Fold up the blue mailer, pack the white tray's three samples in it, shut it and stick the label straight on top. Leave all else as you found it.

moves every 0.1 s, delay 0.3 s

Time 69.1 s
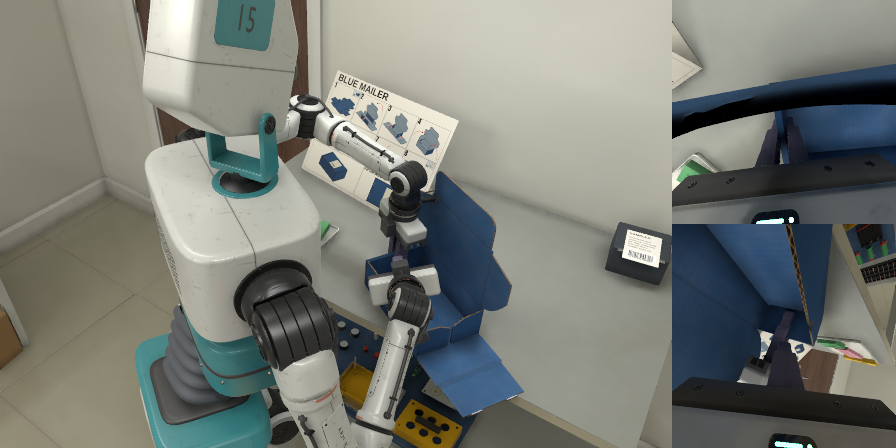C538 R535710492501541591404526490000e509719371 L535732511497600506541507409012e482657558

R528502453500475474500e514476476
R528504452500475475500
R529506452500476475500 L499502502503500502500
R529512452500476475500 L499502501501500501500
R528519453499476475500 L499502501499500500500
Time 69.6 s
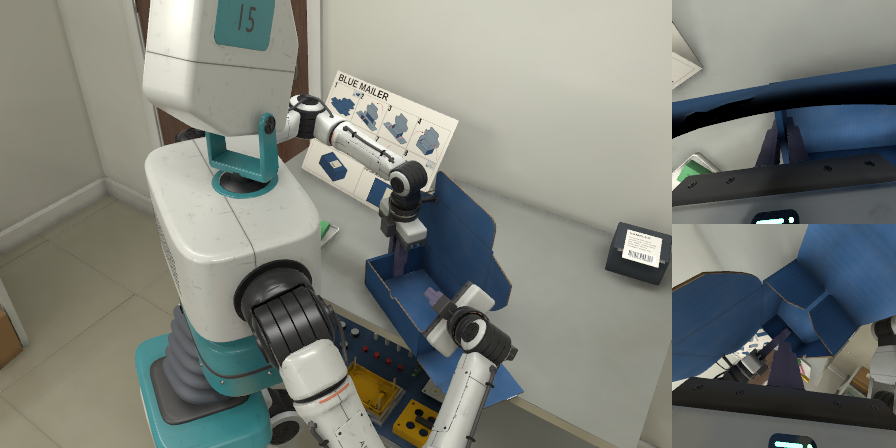C538 R548710470483545587436562455000e524702348 L535732511497600506541507409012e482657558

R528529454499476475500 L499502500497500499505
R527536453499478477500 L500502500496500499505
R526531449499484483500 L500500500495500498505
R526523447499491490500 L500499500494500498500
R520515457499496496500 L501498500494500497500
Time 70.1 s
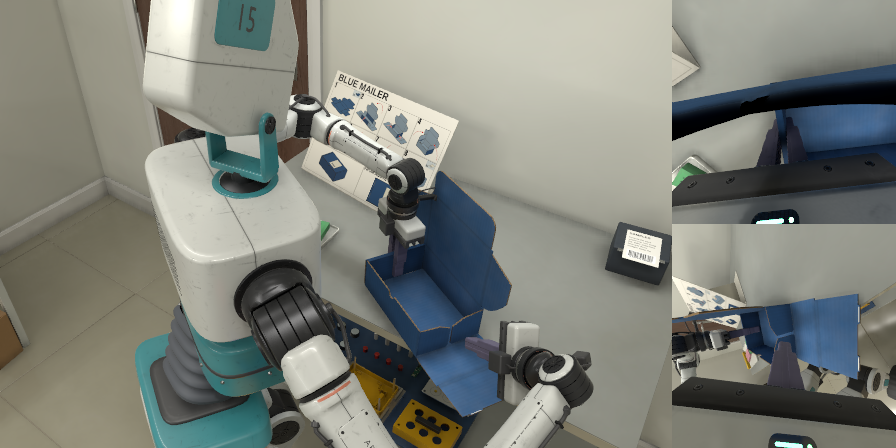C538 R566717440470558575503580439000e529693343 L535733511499600502541502409010e480658560

R513510471 L501498500494500497505
R505510489 L500498501493500497500e485499509
R497511505 L500497501494500497500
R489509522 L500498500496500498500
R484505533
